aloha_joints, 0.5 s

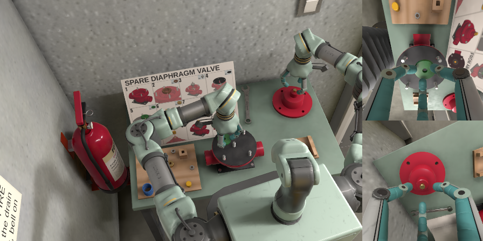R joints 85 43 -91 63 -122 101 50, 603 -376 116, 0 0 -100, -49 87 0, 49, tips 0 -32 146, 28 17 146, -28 16 146. L joints 83 12 -83 102 -136 120 69, 440 -13 161, 0 0 -100, 93 36 0, 31, tips 0 26 146, 18 -12 145, -20 -11 145. Torso joints 384. Camera -220 238 1307, 57 -9 -82, -29 -95 -10
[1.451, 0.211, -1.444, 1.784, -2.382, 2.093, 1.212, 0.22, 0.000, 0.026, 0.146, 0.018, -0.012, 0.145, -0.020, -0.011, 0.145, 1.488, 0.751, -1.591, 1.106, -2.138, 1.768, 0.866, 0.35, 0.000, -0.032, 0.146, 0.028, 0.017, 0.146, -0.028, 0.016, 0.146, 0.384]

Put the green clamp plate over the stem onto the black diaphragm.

[1.451, 0.130, -1.446, 1.740, -2.389, 2.091, 1.247, 0.11, 0.000, 0.015, 0.141, 0.005, -0.003, 0.138, -0.006, -0.003, 0.138, 1.488, 0.750, -1.591, 1.107, -2.138, 1.768, 0.867, 0.35, 0.000, -0.032, 0.146, 0.028, 0.017, 0.146, -0.029, 0.016, 0.146, 0.384]
